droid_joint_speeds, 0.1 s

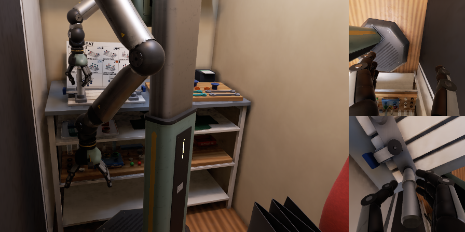R joints 90 14 -127 91 -53 -1 -42, 495 -88 916, 1 -1 -100, -88 -48 0, 40, tips 0 -30 145, 23 28 146, 0 28 147, -23 28 147. L joints -49 1 0 97 0 -48 -131, 75 251 671, 0 2 -100, 66 75 1, 126, tips 0 76 145, 23 -74 147, 0 -74 147, -23 -74 147. Torso joints 903. Base. Camera -645 889 1301, 47 -81 -35, -85 -52 6

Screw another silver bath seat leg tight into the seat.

[0.00, 0.00, 0.00, 0.00, 0.00, 0.00, 0.00, 0.68, 0.000, 0.000, 0.000, 0.000, 0.000, 0.000, 0.000, 0.000, 0.000, 0.000, 0.000, 0.000, 0.00, 0.00, 0.00, 0.00, 0.00, 0.00, 0.00, 0.00, 0.000, 0.000, 0.000, 0.000, 0.000, 0.000, 0.000, 0.000, 0.000, 0.000, 0.000, 0.000, 0.000, 0.000, 0.000, 0.00]
